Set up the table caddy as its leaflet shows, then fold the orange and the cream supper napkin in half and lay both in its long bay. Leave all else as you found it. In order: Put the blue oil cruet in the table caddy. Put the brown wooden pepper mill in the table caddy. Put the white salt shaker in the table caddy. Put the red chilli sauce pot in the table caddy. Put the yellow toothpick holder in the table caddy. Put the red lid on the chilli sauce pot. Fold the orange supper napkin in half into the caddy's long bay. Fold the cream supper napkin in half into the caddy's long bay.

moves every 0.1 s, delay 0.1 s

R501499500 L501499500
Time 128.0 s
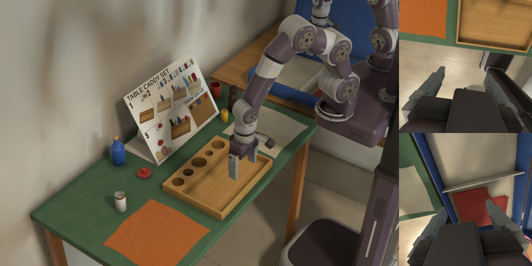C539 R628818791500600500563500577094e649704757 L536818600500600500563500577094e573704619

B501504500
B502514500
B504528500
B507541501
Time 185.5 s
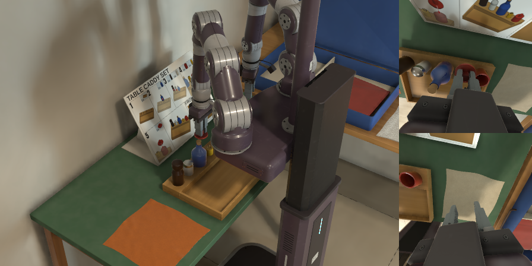C539 R553832727500600500528500596041e562708712 L509846685499600500559501581016e513722666

L534503514
L524505510
L515505506
hold
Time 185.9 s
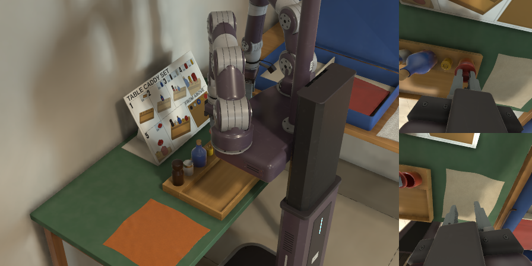C539 R553832727500600500528500596041e562708712 L520848690500600500559501581016e522724669

L502500500
L501499499
hold
L500500498
L501506496
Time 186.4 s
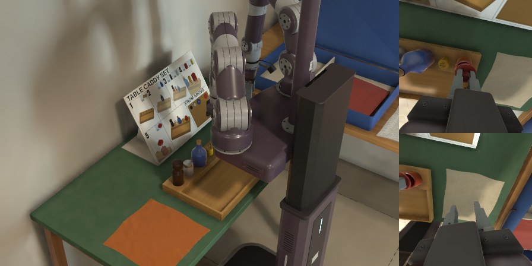C539 R553832727500600500528500596041e562708712 L521849691500600500559500581016e522725669

L501511494
L501510496
L500507498
L500505498
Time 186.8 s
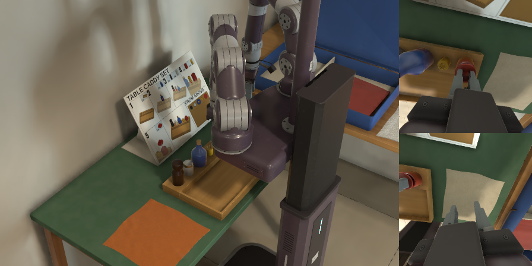C539 R553832727500600500528500596041e562708712 L521853689500600500559500581016e522728671

L500505498
L501505499
L501504499
hold
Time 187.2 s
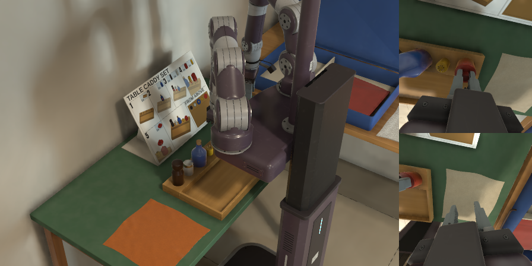C539 R553832727500600500528500596041e562708712 L521855689500600500559500581016e522730671

hold
L500501499500500500512
hold
hold
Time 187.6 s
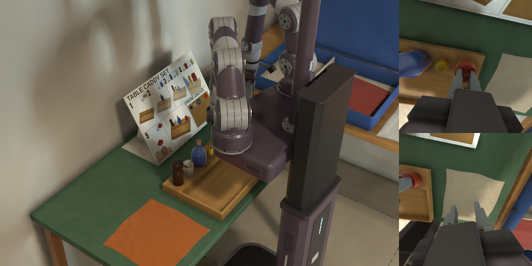C539 R553832727500600500528500596041e562708712 L521856689500600499559501581028e522731672

hold
R498499496 L500494498
R494499491 L499486497
R488499485 L493478494501501500500
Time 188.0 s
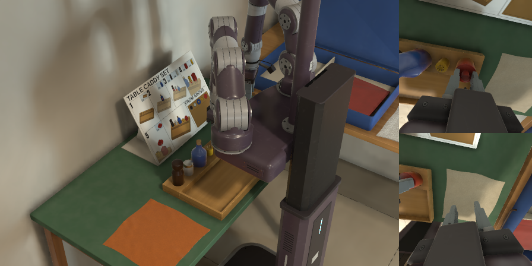C539 R552832726500600500528500596041e561708711 L521853689500600500559500581028e522728670

R483499480500498500500e493500494 L484472488500502500500e488473489
R478499476500496500500e487500483 L475471482500505500503
R474499472500494500500e484501479 L467474476500509500500
R472500468500491500500e482501478 L463478473499512500500
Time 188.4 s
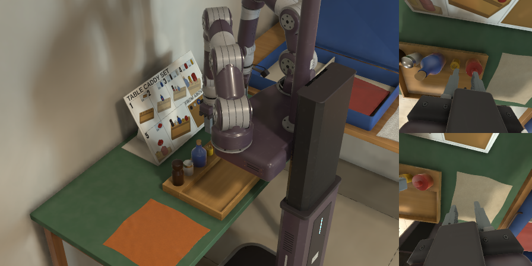C539 R542832716501600500523500597041e555708704 L511841682500600501566499576031e514717663

R471499467500489501500 L463482472499515500500
R472500467499488501500 L465487471500517500500
R471500468499486501500 L468489471500518500500
R471499468499486500500 L470491470499518501504
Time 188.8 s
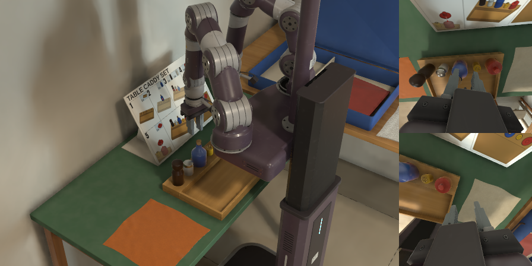C539 R530833703500600500505500600041e547709694 L495835670501600501582499557031e502710653

R472499468500486500500 L471494468499518501500
R472500468500485501500 L472496467499518500500
R471500468499486501500 L473497467500518500500
R471500468499486500500 L474499466500518501503
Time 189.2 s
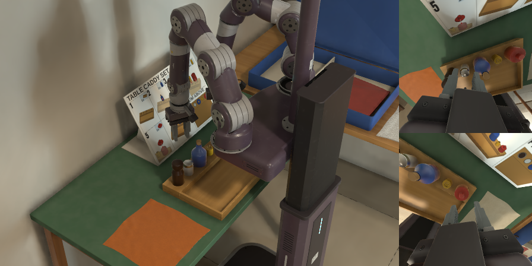C539 R517833689501600501483499599041e540710683 L482833656501600501594499533035e492707644

R471499468499486500500 L474500466499517501500
R472500468499485501500 L474500465499518500500
R472500469499485501500 L475500465500518500500
R471500469499486501500 L475501465500518501500
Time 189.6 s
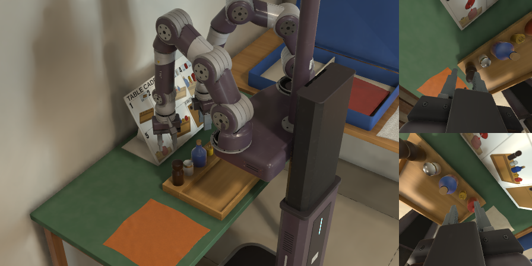C539 R504833675501600501462500593041e534713674 L471833642501600500600499507038e482707633

R471499468499486500500 L475501465500518501500
R472499468499486500500 L475501465499518500503
R472500469499486501500 L475501465499518500500
R472500470499486501500 L475500466500518501500
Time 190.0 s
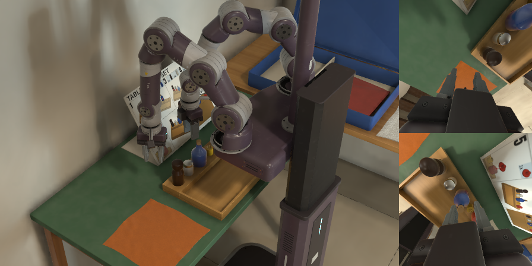C539 R491833661501600500444500583041e529718666 L460834626501600500598499479041e474708620

R472500470500486501500 L474500466500518501500
R472500469500486500500 L474500465499518501500
R472500469499487500500 L473500465499518501500
R473500470499489501500 L471499464499517500500
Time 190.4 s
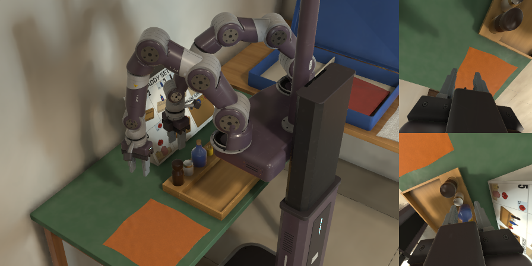C539 R478833648501600501428500569041e524725658 L448834611500600501589500454041e469710608

R474499471500492501500 L469499462499515500500
R477499475500495501500 L470499463499511501500
R481500479499497501500 L473499467499507501500
R486500484 L480498474499504500500
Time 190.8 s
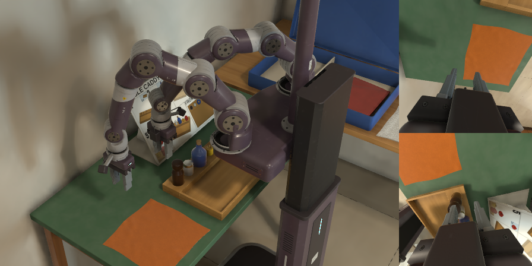C539 R467833635501600500422500563041e520733653 L433834594501600500579500439041e466713597

R491499489 L487498483
R496499495 L492499490
R499499498
hold
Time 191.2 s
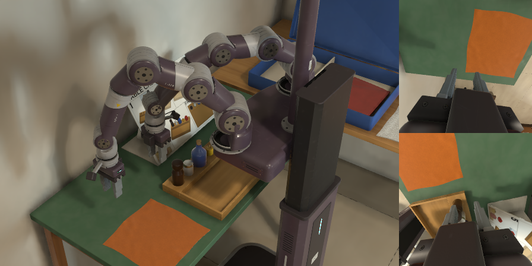C539 R465833633500600500422500563041e518736651 L430834590501600500578499438041e464715594

R502499500500499500500
hold
hold
R501499501
hold
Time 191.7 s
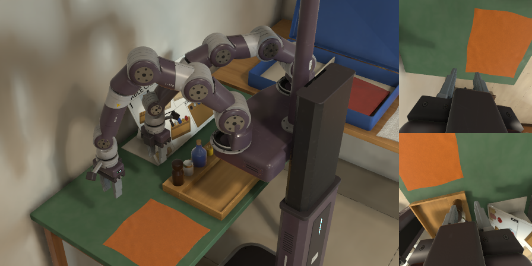C539 R465833633500600500421500562041e518736651 L430834590501600500578499438041e464715594

R501499502 L502498501
hold
hold
R502499500
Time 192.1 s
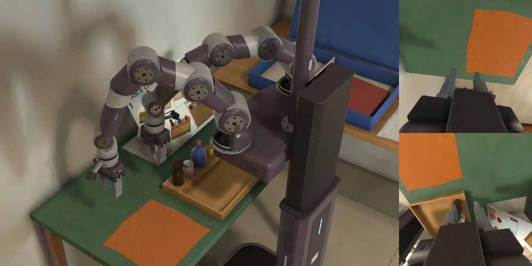C539 R465833633500600500421500562041e518736651 L430833591501600500578499438041e464715594

hold
B499500500
L502499501 B492503502
B478508506
B464512509
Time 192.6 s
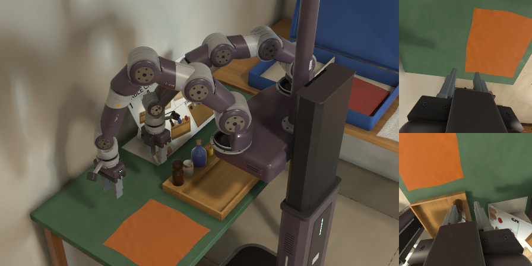C539 R466833630501600499421501561041e521736647 L432834587501600499579499439041e467715590

L504498494501500501500 B454515511
B451516511
B453515511
B462512509
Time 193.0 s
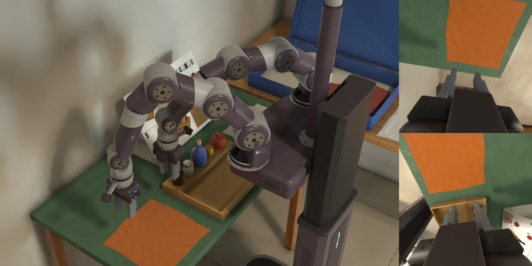C539 R480833606500600501419500559041e532736627 L447833562500600500581500441041e480715568

B475508506
hold
hold
hold
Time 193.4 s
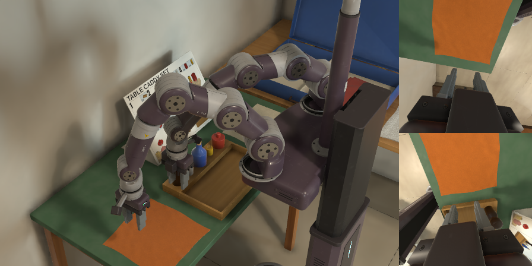C539 R483833600500600500418500558041e535736621 L451833556500600500582500442041e485715562

hold
hold
L504498497
hold
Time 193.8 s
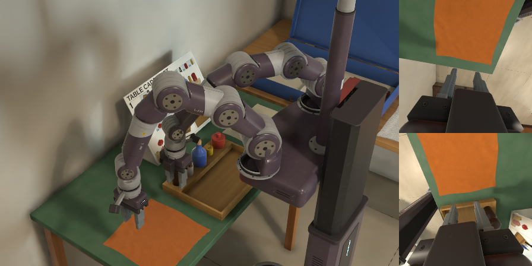C539 R483833601500600500418500558041e535736621 L451833556500600500582500442041e485715562

hold
hold
hold
R501509500 L501509500
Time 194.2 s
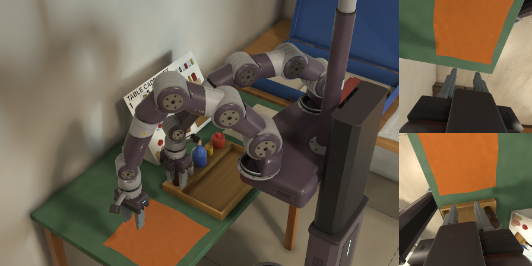C539 R483833601500600500418500558041e535736621 L450833557500600500582500442041e484715562

R501521500 L501521501
R499533501 L500534502
R498543501 L498543502
R499550501500501500500 L498549502500501501500
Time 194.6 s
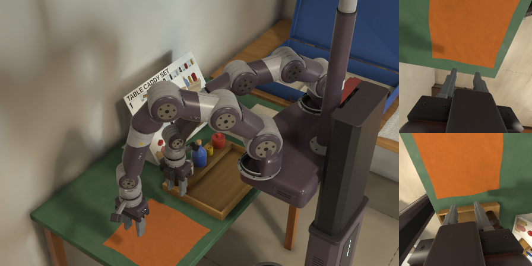C539 R482847601501600500418501558041e532747620 L450848557501600500582499442041e478726561

R500551501 L500551502
R501547501 L501547502
R502540501 L501540501
R502529500 L501528500
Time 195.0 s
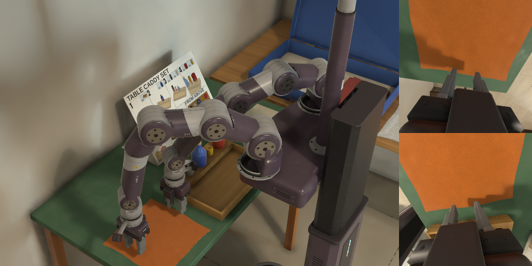C539 R481868601502600501419501558041e530766620 L449869558501600500581500441041e472745561

R501519500 L502519500
R501511500 L502511501
R501507500 L501507501
L501504500500500500497
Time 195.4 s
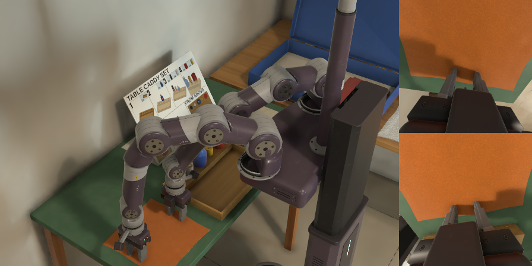C539 R481873601500600500419500559041e531772620 L450875558500600500581500441041e471750561

hold
R502505500500500500500
hold
hold
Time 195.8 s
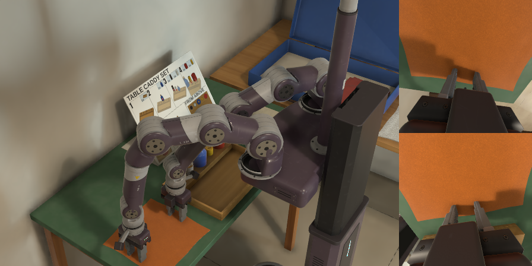C539 R481873601500600500419500559041e531772620 L450875558500600500581500441039e471751560

hold
R502504501500500500490 L501504500500500499492
R502503501500500500490 L501504500500500500490
R502504500500500500490 L501504500500500500490
R502504500500500500490 L502504500500500499490
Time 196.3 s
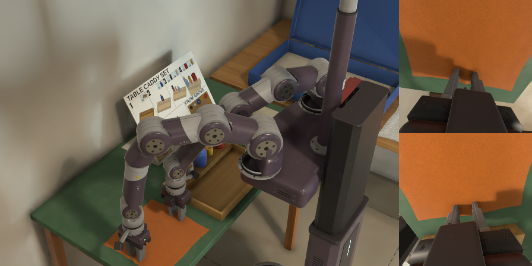C539 R481873601500600500419500559030e531772620 L450875557499600500581500441024e471751560

R501504501500500500490 L501504501500500499492
R501503501500500500490 L501504501500500499490
R501504501500500500490 L502504500500500500491
R502504501500500500493 L503503500500500500494
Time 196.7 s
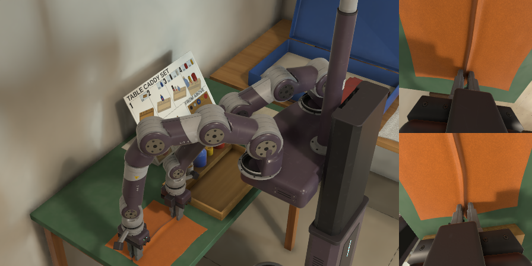C539 R481873601500600500419500559013e531772620 L449875558499600500581500441008e471751561

R502503501500500500494
R502502501 L502502501
hold
hold
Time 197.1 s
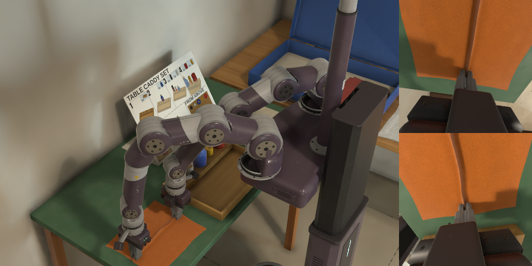C539 R481873601500600500419500559004e531772620 L449875558499600500581500441005e471750561

hold
L502502500
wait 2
R502498501 L502498500
R502493501 L502493500
R501485501500500500495 L501485501500500500495
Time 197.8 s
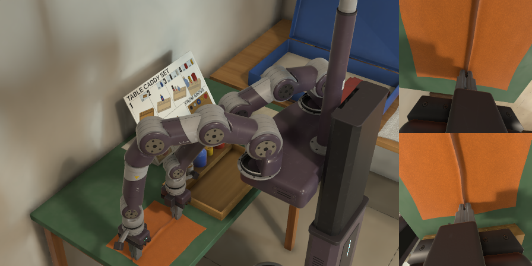C539 R481873601500600500419500559003e531770620 L449874557500600500581500441004e471749561

R502477500 L502478501
R502470500 L502470500
R502464500 L502464500
R502458501 L502458501
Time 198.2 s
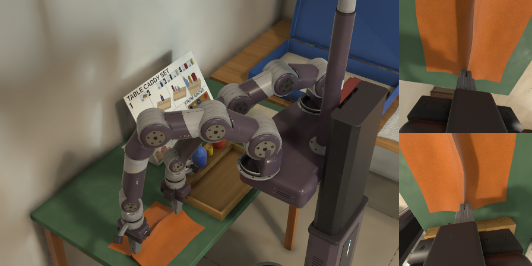C539 R481862601500600500419500559002e531758620 L449863558499600500581500441002e474738561

R502453503 L503453503
R506451508 L506452507
R510453512 L510453512
R515459519 L515459520
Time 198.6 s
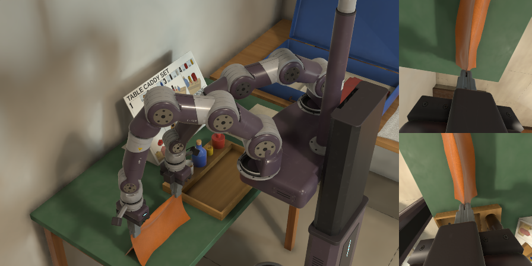C539 R483842603499600500419500559002e534739623 L451843560499600500581501441002e482720564

R520468527 L519468527
R525479534 L523479533
R528488538 L527488538
R530495540 L529495540
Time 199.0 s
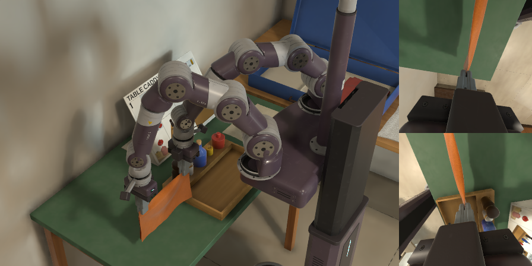C539 R492830616500600499419500559002e540724631 L459831572499600499581500441002e489709574

R531498542 L530498541
R531500542 L530500542
R531501542 L530500542
R531501542 L530500542
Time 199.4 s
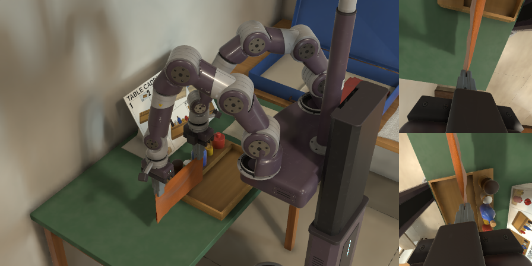C539 R504830634500600499419500559002e546716641 L472831590499600499581500441002e495707587

R531501542 L530501541
R531501542 L530501541
R531502541 L530502542
R530503540 L529502541
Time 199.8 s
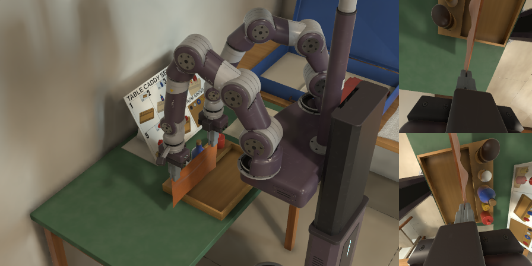C539 R517831652500600499419500559002e551712652 L485831608499600499581500441002e502707601

R528503539 L528502539
R525502534501501499500e506499513 L525503534e514503528
R522502529e510500519 L521503529
R517502523e508501516 L517502523
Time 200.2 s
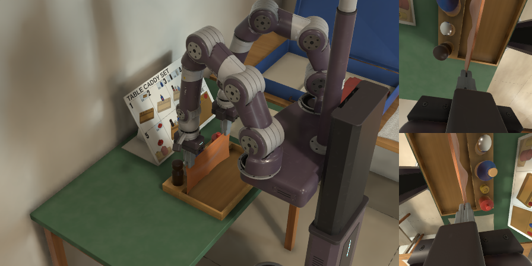C539 R528832668500600500419500559002e556711662 L496832624500600499581500441002e509708613

R514501517e506501512 L513502517
R509500511e503500508 L509501511
R506500507e501501505 L506501507
Re501501503
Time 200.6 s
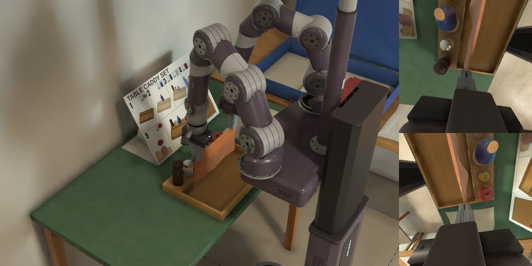C539 R533833675500600500419500559002e557711666 L501833631500600500581500441002e513709616

hold
hold
hold
hold
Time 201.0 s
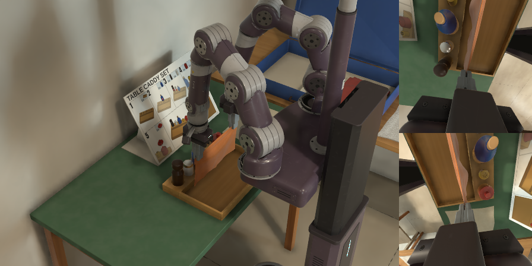C539 R534833676500600500420500559002e558711666 L501833632500600500581500441002e513709616

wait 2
R499508502 L497507502
R497516503 L494515505
R497519502 L495519503
R501520500 L499520500
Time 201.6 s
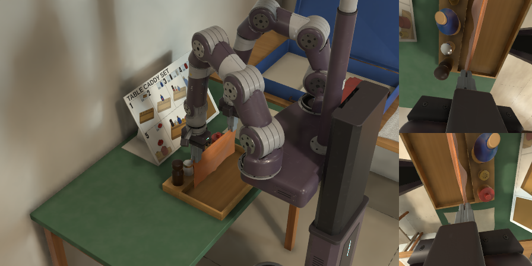C539 R533839677501600500420501559002e554716668 L499839634500600500581500441002e510714620

R506519496 L505519496
R511517492 L511517492
R517517488 L517517487
R522518484e499507499 L522519483e498516512
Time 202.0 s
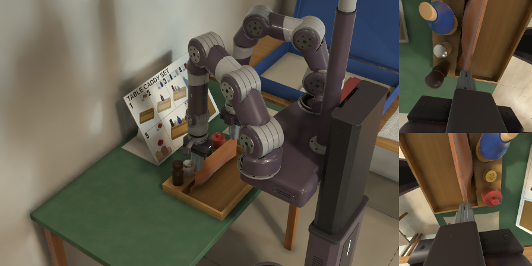C539 R537847674501600500420500559002e551722668 L503847631500600500581500441002e508721623

R523520483e494516496 L523520483
R523522483e490519496 L522521484
R522522484e488521497 L521522484
R520521486 L520521485
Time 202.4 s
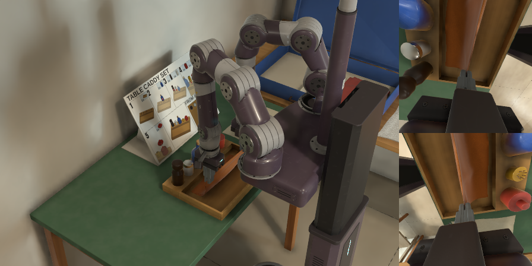C539 R546857667501600500420500559002e547730666 L513857624500600500581500441002e509730629

R519520486 L519521486
R517519487 L517519487
R514517490 L513516490
R510513493499500501510 L509513493500500500510
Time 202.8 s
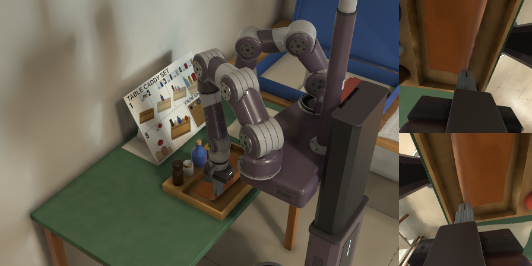C539 R553866662501600501419500559002e544740663 L520866619500600500581500441002e511741633

R506508496499500501508 L506509495500500500508
R504504498500500500500 L504504497
R503502498 L503501498
R503501497 L503501497
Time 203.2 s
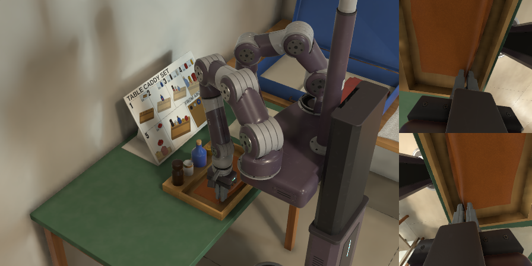C539 R555869660500600500419500559010e544743663 L521869617500600500581500441010e512744634

R505501496 L505502496
R507503495 L507503495
R507504495 L507504495
R506505496 L506505496
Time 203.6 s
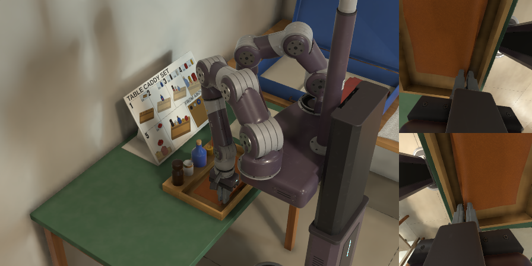C539 R558870659500600500419500559010e543745661 L524870615500600500581500441010e514747635

R504504497 L504504497
R502503498 L502503498
hold
L501500499
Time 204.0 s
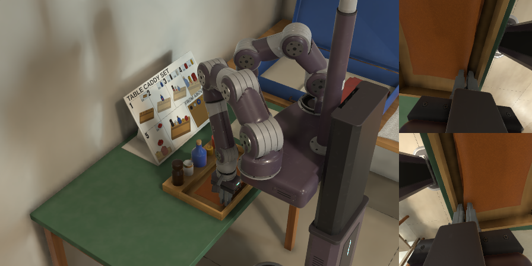C539 R558872658500600500420500559010e543747661 L525872615500600500581500441010e514749635

hold
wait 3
R501500498
L500500499
hold
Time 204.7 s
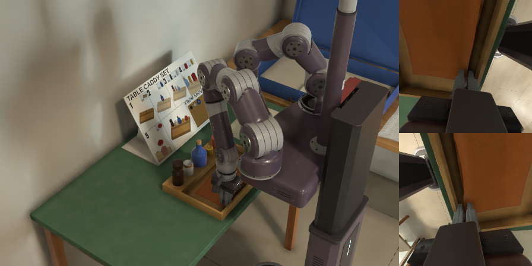C539 R558872658500600500419500559010e543747660 L525872615500600500581500441010e514749635

hold
hold
R502494501 L501494502
R504488505 L503488507
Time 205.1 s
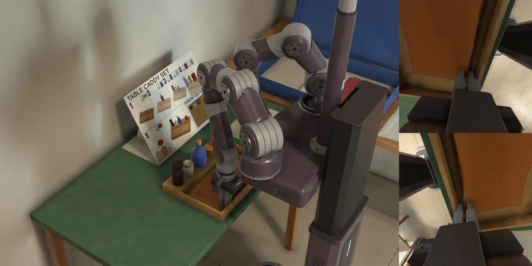C539 R559871658500600500419500559010e543746661 L525871615500600500581500441010e514748635

R506480513 L506480513
R508473520 L508473519
R510467527 L510467527
R512465533 L511465534
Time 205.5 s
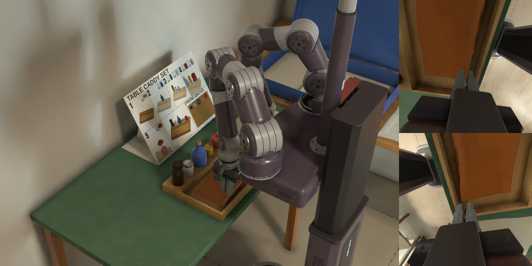C539 R562860666500600500420500559010e550734671 L528860624499600500581500441010e523734636

R514466538 L512465538
R515468541501500499507 L514467540500501499507
R516471543501501499500 L515472544
R516475545501501500512 L514476546500501500512
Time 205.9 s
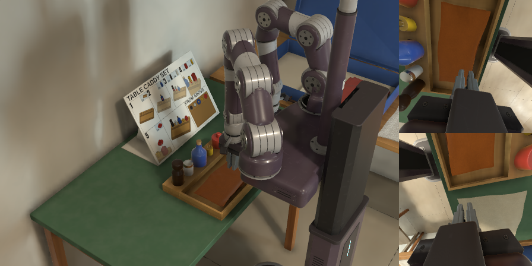C539 R568846684500600500420500560017e567719685 L534846642500600500580500440017e535719634

R517481547501501500500e531482524 L515481547500502500500e510492501
R516484549500502499506e523486531 L517485548500502500506e517499503
R516487549 L517487550e515503507
R517490549501501500505 L516488550501501500505
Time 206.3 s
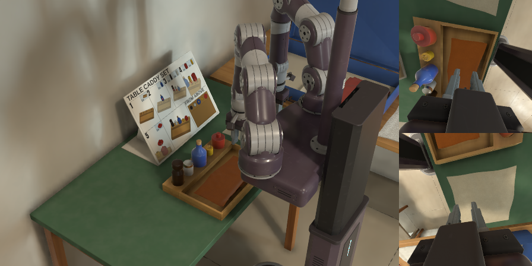C539 R576839705500600499421501561028e580712697 L541839664499600499579500439028e542717636

R518491551501501500500 L516490550
R519491550501501500505 L516492549501501499505
R519492550501502499500 L517493549501502500500
R518493549 L516494548
